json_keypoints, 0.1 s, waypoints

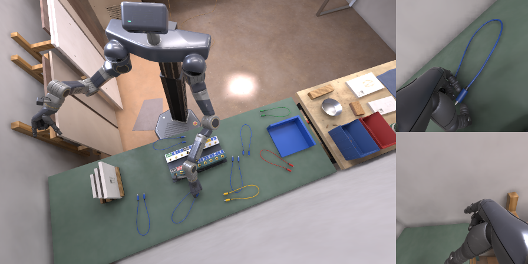R 554 -434 1282, 73 22 -64, 29 -96 0, 71, tips 15 -12 123, 15 106 124, 6 43 74, -10 41 66, -21 39 60. L 650 319 858, 0 0 -100, -87 -49 0, 14, tips 17 -27 106, 17 -68 108, 6 -44 74, -10 -40 66, -22 -39 60. Base. Camera 707 347 2131, -34 -6 -94, -20 98 1
{"right": {"points": [466.5, -460.6, 1358.7, 541.0, -390.2, 1281.4, 567.9, -477.5, 1281.7], "thumb": [14.8, -11.8, 123.1], "index": [15.0, 106.0, 123.5], "middle": [6.3, 43.3, 74.2], "ring": [-10.0, 40.5, 65.7], "little": [-21.4, 38.9, 59.7]}, "left": {"points": [649.5, 319.6, 977.7, 634.7, 310.7, 857.8, 664.5, 327.3, 857.7], "thumb": [16.9, -26.5, 106.2], "index": [17.1, -67.6, 108.0], "middle": [6.1, -43.5, 74.0], "ring": [-9.9, -40.1, 65.8], "little": [-21.6, -39.4, 59.7]}, "base": [0.0, 0.0, 0.000]}

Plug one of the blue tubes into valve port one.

{"right": {"points": [466.9, -459.8, 1358.7, 541.2, -389.7, 1280.9, 568.5, -476.8, 1282.1], "thumb": [14.8, -11.8, 123.4], "index": [15.1, 105.9, 123.6], "middle": [6.3, 43.1, 74.2], "ring": [-10.1, 40.4, 65.4], "little": [-20.6, 39.1, 59.3]}, "left": {"points": [647.1, 321.3, 973.7, 636.4, 312.4, 853.8, 658.1, 328.8, 853.7], "thumb": [17.9, -30.5, 106.2], "index": [18.1, -62.6, 108.0], "middle": [6.5, -43.6, 73.6], "ring": [-10.0, -40.4, 64.6], "little": [-21.2, -39.6, 59.6]}, "base": [0.6, 0.7, 0.000]}
